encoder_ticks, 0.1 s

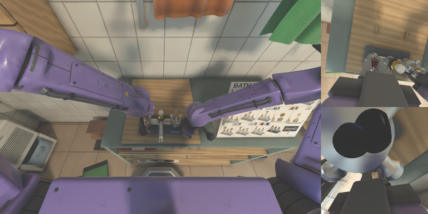R joints 122 33 38 133 -75 -57 47, 341 -142 28, 0 0 -100, 82 -57 0, 21. L joints 159 3 37 133 -60 -33 102, 399 73 151, 38 0 -93, 0 -100 0, 21. Torso joints 686. Base. Head 0 57. Camera 120 0 629, 54 0 -84, 0 -100 0
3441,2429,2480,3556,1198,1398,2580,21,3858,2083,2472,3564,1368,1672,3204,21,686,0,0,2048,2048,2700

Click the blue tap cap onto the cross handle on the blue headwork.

3441,2429,2480,3555,1198,1398,2579,9,3858,2083,2472,3564,1367,1672,3204,36,686,0,0,2048,2048,2700
